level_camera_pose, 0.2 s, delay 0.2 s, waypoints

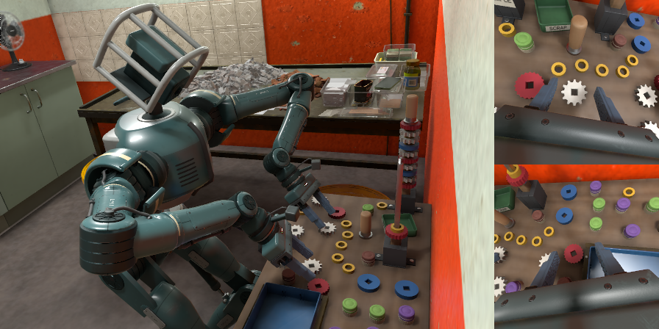R 62 645 731, 65 76 -4, -7 1 -100, 63. L 139 695 974, 57 74 -36, -52 -1 -85, 64. Base. Camera 741, -5 46 89, 99 12 0
R515661433565576496493501400063 L535674493557574464448499415064 B500500500

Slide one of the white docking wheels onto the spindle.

R516661433 L535681493
